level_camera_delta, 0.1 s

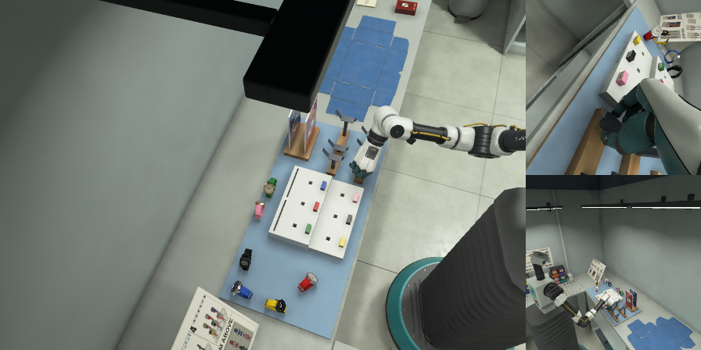R 256 1347 761, -23 97 9, -35 0 -94, 7, tips 15 30 125, 16 59 127, 6 44 74, -10 40 66, -21 39 60. Base. Camera 1397, -6 87 49, 100 7 0

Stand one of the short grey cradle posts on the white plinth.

R500500500500500500493t501510497i502490496m500500498r500500497l501500498
